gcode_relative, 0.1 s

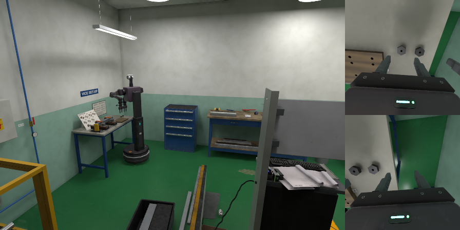R 581 -156 94, 0 0 -100, 50 -86 0, 65. L 488 3 110, 0 0 -100, 50 -86 0, 65. Base. Camera -3001 1994 1052, 68 -69 -25, -71 -70 0

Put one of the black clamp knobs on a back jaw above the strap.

T1 G91 G1 X0.0 Y0.7 Z-3.5
T2 G91 G1 X0.2 Y0.7 Z-10.4
